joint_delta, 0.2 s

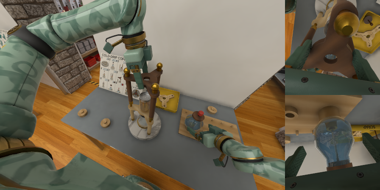R joints 78 59 -108 127 18 -52 93, 471 -168 867, 67 37 -64, -48 88 0, 110. L joints 111 43 -79 112 146 -114 29, 433 140 1126, 3 -20 -98, 99 17 0, 77. Torso joints 312. Base. Head 22 46. Camera 151 30 1349, 64 26 -72, 37 -93 0

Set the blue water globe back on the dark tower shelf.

R497489502487500502501500 L497504503496504501493489 B500500500
